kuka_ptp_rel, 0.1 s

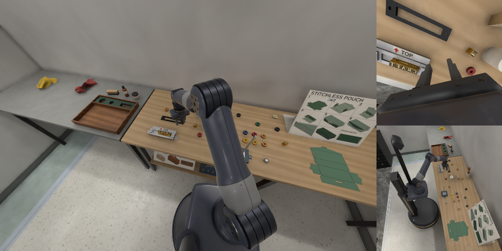R joints -38 56 64 0 59 -1, 504 346 89, 0 1 -100, 63 -78 0, 40. Torso joints 528. Base. Camera 13 173 745, 58 14 -80, 24 -97 0

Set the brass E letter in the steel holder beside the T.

PTP_REL {A1 2.59, A2 -0.12, A3 0.54, A4 0.15, A5 -0.48, A6 7.25}
